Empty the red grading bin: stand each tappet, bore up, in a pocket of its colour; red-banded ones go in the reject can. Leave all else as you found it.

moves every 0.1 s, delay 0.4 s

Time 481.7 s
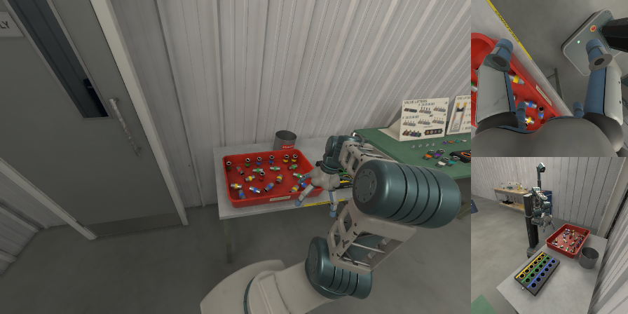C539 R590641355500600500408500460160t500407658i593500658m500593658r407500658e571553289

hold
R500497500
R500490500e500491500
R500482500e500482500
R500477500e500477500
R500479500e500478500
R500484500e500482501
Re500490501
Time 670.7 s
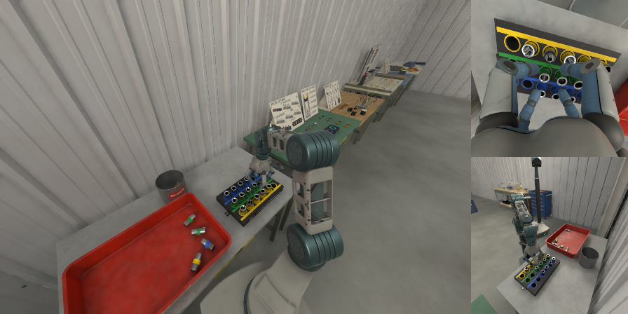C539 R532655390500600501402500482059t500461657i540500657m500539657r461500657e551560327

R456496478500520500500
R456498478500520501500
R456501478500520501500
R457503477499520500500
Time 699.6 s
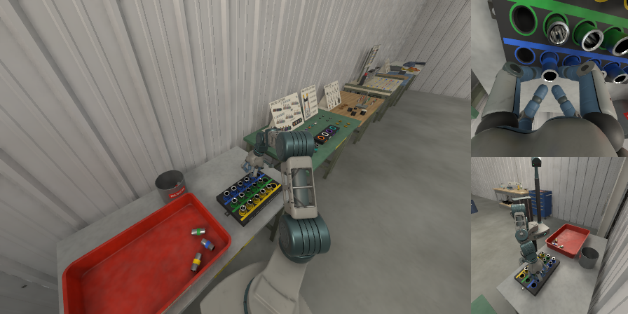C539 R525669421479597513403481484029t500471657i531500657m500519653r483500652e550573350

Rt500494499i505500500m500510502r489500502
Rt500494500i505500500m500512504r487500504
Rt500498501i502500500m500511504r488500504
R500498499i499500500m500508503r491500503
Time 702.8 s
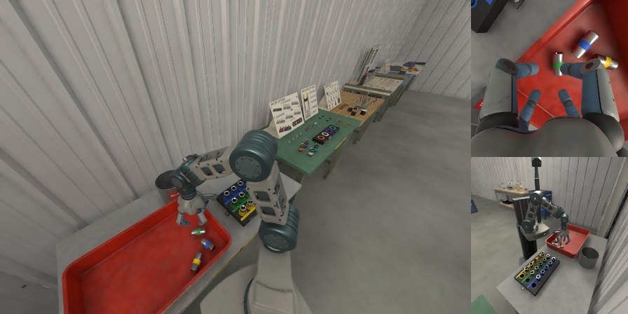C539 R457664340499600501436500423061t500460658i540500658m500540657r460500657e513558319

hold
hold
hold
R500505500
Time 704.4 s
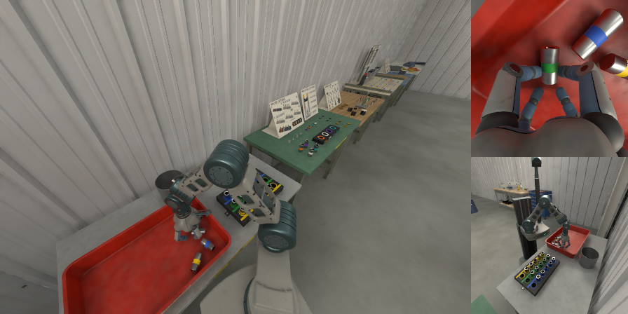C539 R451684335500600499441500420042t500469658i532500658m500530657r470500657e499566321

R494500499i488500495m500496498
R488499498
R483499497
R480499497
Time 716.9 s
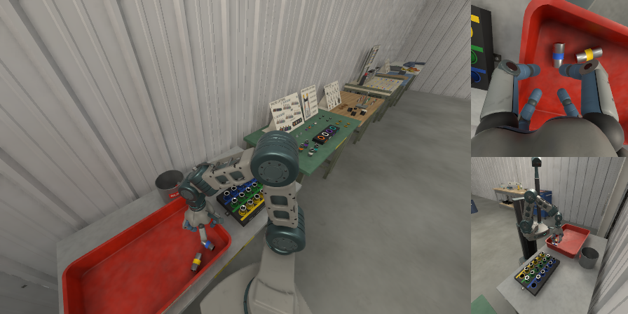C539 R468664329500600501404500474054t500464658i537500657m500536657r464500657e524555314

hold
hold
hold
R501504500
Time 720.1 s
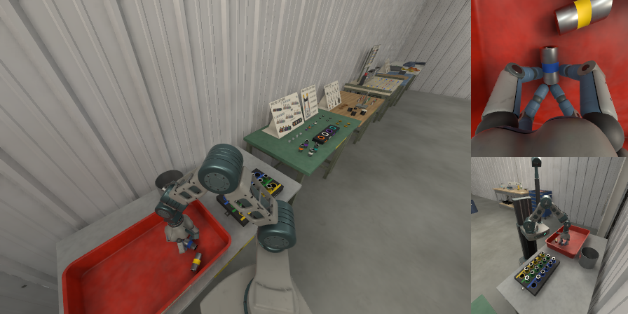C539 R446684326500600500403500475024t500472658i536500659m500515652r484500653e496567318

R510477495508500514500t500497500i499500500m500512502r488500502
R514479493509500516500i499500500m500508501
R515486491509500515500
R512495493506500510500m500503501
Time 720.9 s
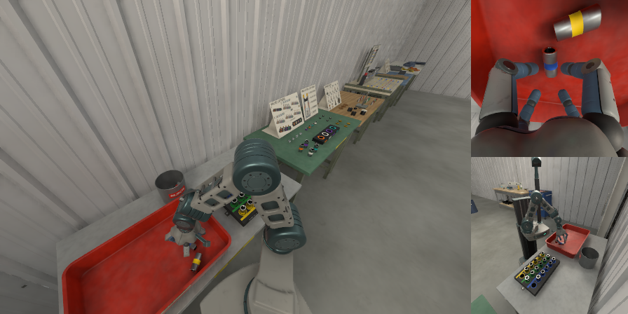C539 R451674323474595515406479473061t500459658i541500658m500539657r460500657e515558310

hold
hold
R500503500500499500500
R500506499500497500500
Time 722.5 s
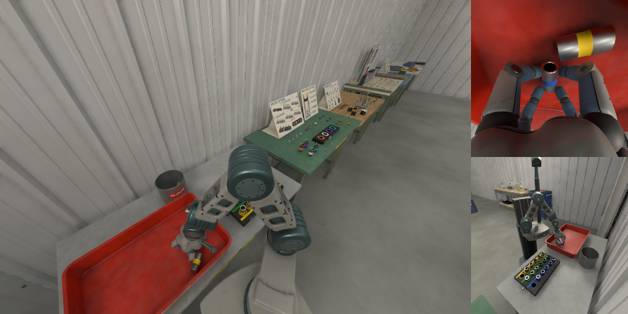C539 R452683321470594515409476465039t500470659i532500659m500528658r472500658e511561309

R500495500
R500490500
R500484500500500501500m500498499
R500479500501500502500
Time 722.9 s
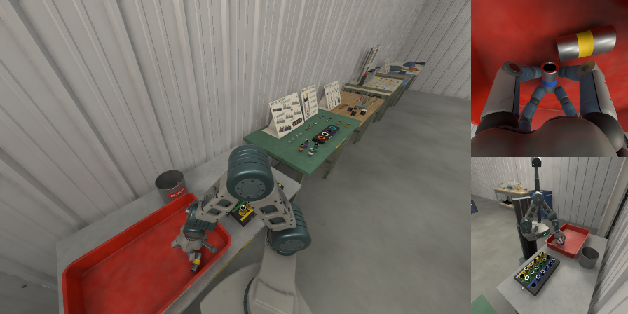C539 R452683321470594515409476465039t500469657i532500657m500527656r474500655e511561309

R500474500502500504500
R501471499503500505500
R501469499503500507500
R501469500504500508500
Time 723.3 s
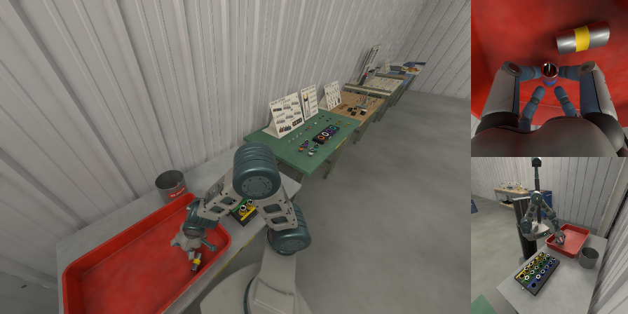C539 R452678321468594515410475465038t500469657i532500657m500526655r474500655e515560308

R501472500504500507500
R500476500503500506500
R500483500502500505500
R500489500502500504500
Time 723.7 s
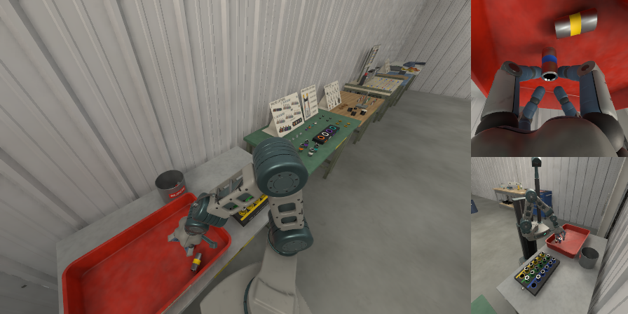C539 R452666321461590519412469464038t500469657i532500657m500526655r474500655e526556307

R500494500
hold
hold
hold
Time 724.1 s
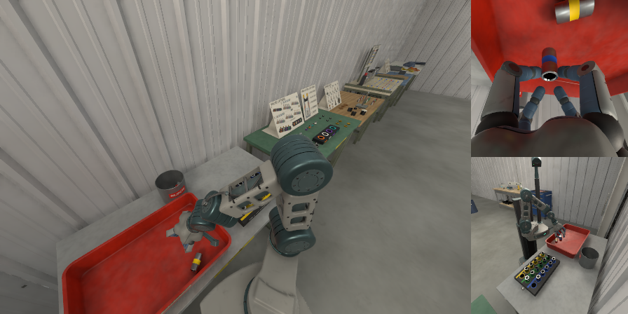C539 R452657321453585522415463463038t500469657i532500657m500526655r474500655e535554306

R504497504t500505498i492499497m500498499r502500499
R509495511t500507498i488499496m500495498r505500498
R518490523499500499500i488499495m500495498r506500497
R525487532t500509497i486499495m500495498r506500498
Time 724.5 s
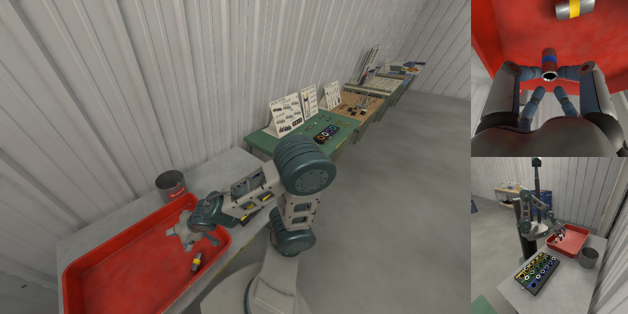C539 R452656322452585523415462462038t500469657i532500657m500526655r474500655e537553306

R530484539499500499500i487499495e531499490
R533485542499500498500t500508497i487499495e526500487
R534486544i487499495m500499500
R534488545499500499500
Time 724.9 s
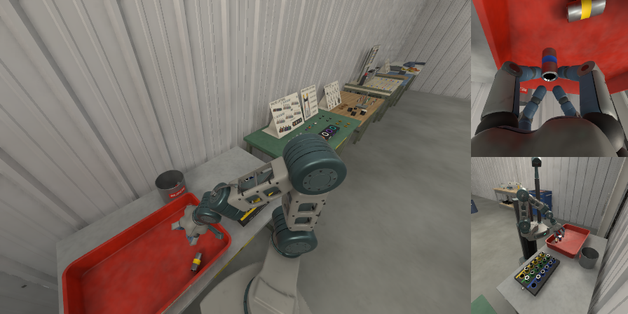C539 R457654328453585522415463462033t500470657i531500657m500521653r479500653e542553307

R534490546499501499500
R535491545499501499500
R534493545499500498500
R535494546
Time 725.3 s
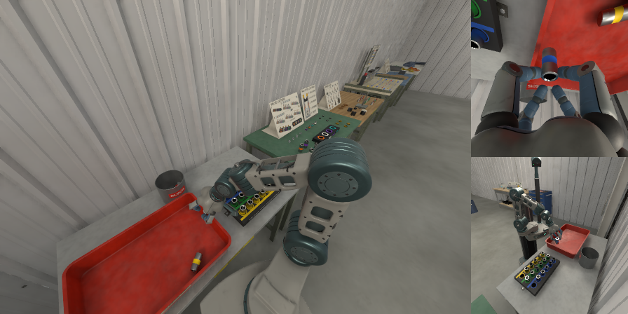C539 R471648346454586521415464463030t500470657i531500657m500519652r482500653e553553303

R535495546
R535497545500501499500
R535498545499501498500
R534499546
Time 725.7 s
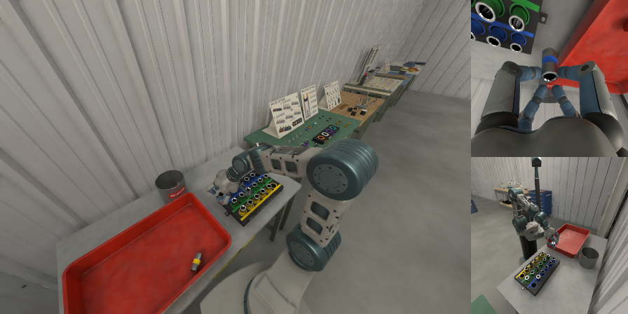C539 R485645364456588520414465463030t500470657i531500657m500519653r482500653e555553304

R534500546500500499500
R535502545500500499500
R535503545499500498500
R535504546
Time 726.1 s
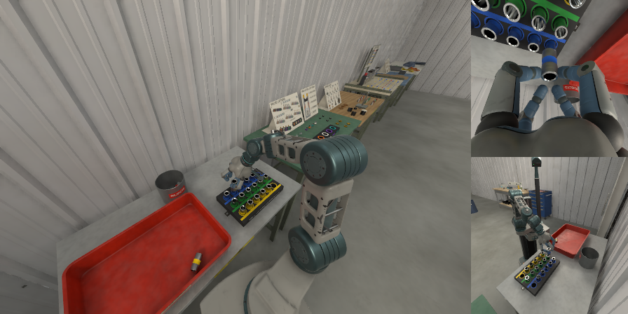C539 R500644384458589519413466464030t500470657i531500657m500519653r482500653e555555312

R534506546500501499500
R534508544500501499500
R533511542500500498500e512527537
R531514540500500498500
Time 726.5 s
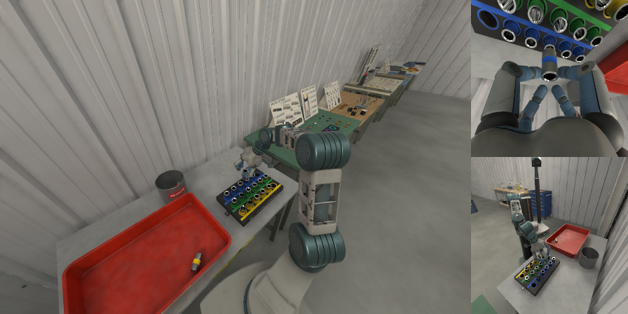C539 R514645403459590518413467464030t500470657i531500657m500519653r482500653e557559326

R525518532500501499500
R516520523
R508523512i487499495r499500500
R504522504i487499495
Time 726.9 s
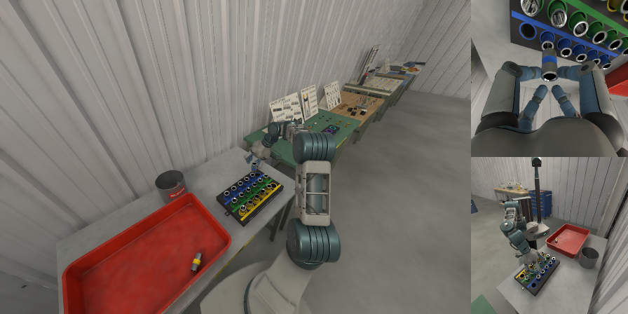C539 R528649421461591517412469464030t500470657i531500657m500519653r482500653e561569342

R500517500i487499495
R499511500i487499495
R500505500i487499495
Ri487499495
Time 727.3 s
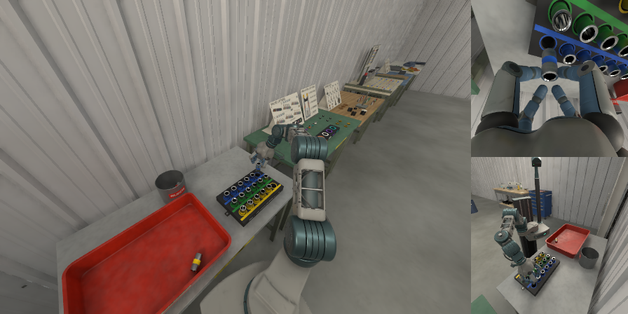C539 R534658429461591517412469465030t500470657i531500657m500519653r481500653e563578352

Ri487499495
Ri487499495
Ri487499495
R500502500i487499495
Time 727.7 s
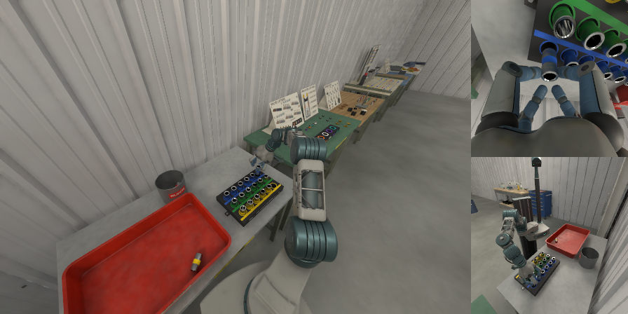C539 R534662429461591517412469465030t500470657i531500657m500519653r481500653e564580353

R500507500i487499495
R500511500499500500500i487499495
R501511500i487499495
R501510500i487499495
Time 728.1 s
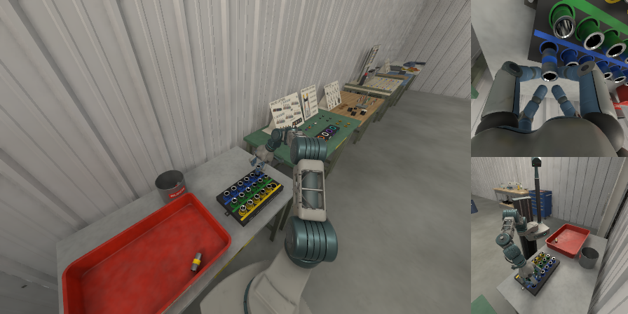C539 R534662429462591517412469465030t500470657i531500657m500519653r481500653e564580353

R500510499i487499495
R500511499t500504499i493499498
R500511500t500499500i499500500
R500508500t500498500i502500500m500502500r498500500
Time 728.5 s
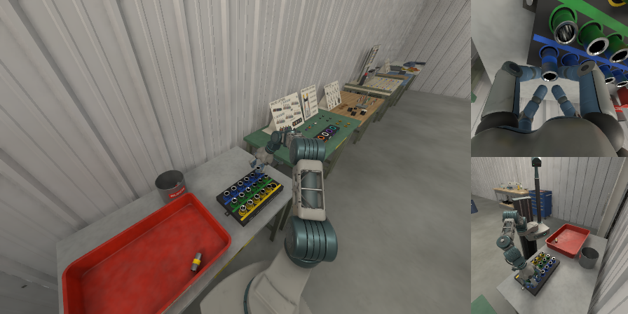C539 R534667429461591516412469465030t500470657i531500657m500519653r481500653e564581354

Rt500496500i504500500m500505501r495500501
hold
Rm500503500r497500500
Ri500500499m500503500r497500500
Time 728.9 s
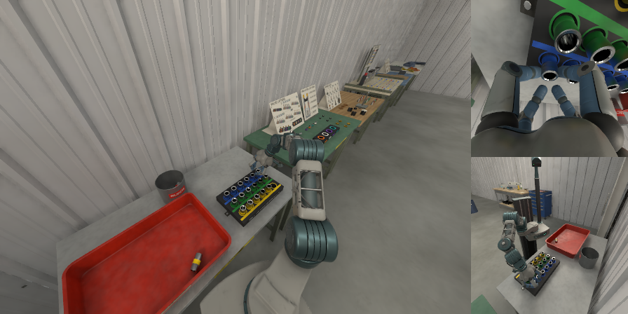C539 R534672429461591516412469465032t500468657i532500657m500519653r481500653e564583355

R500499500i500500499m500508502r492500502
R500493500t500499500i501500500m500510503r490500503
R499485499m500509503r491500503
R496475494499502499500i501500501m500506502r494500502
R492469487498504499500m500504502
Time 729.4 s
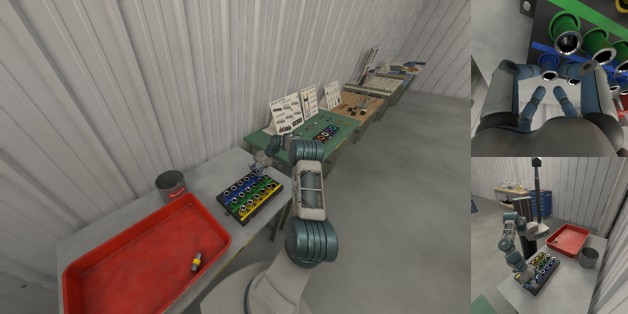C539 R534672429462591516412469465040t500465657i535500657m500524653r476500653e564583355

R484470476496507498500r498500501
R478476465494511497500
R472484457492513496500
R470489452492514496500
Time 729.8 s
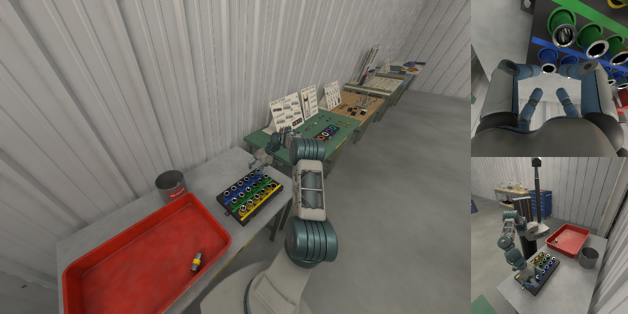C539 R534666428462591517411469466051t500464657i536500657m500534656r466500656e563580353

R469494450492515496500
R469496450492516495500
R468497450492516495500
R468499451493515495500
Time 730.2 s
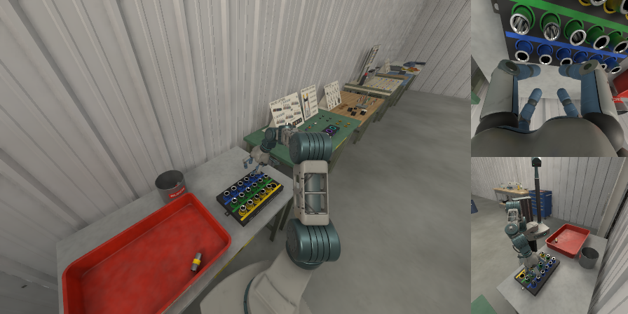C539 R526656415468593515406471482053t500464657i536500657m500536658r464500657e557568341

R469500450494515494500
R469502450494515494500e490494478
R468503451494516495500
R469504451494516495500
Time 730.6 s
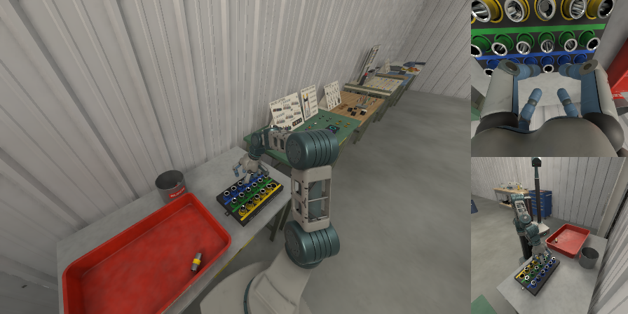C539 R513654394477597512403476507053t500464657i536500657m500536658r464500657e550559327

R469506451495516494500
R469508451496516494500
R469509451496516494500
R469509451496516494500
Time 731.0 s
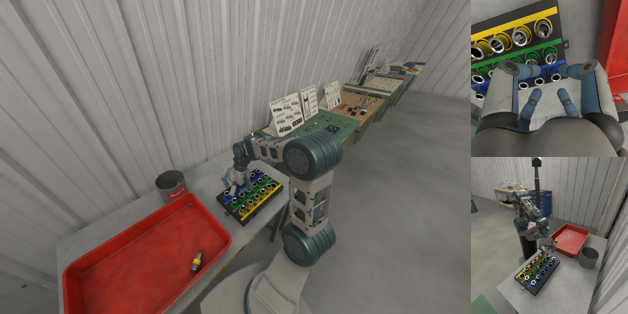C539 R501655374487599508406485530053t500464657i536500657m500536658r464500657e546555317

R469511451496517494500
R470513452497517494500
R470515452498516494500
R470516453498516494500
